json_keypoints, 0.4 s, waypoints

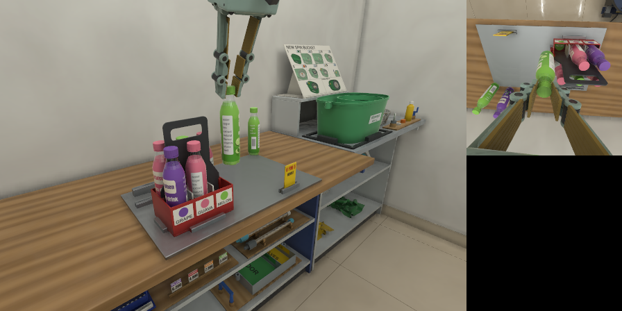R 361 -685 331, 37 -5 -93, 11 99 -1, 29. Camera -124 -317 383, 74 -57 -35, -62 -79 -3
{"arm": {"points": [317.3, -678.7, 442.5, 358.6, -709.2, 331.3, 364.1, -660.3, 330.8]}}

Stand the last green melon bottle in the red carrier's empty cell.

{"arm": {"points": [308.8, -637.1, 428.0, 351.3, -658.9, 315.8, 351.3, -615.2, 315.8]}}
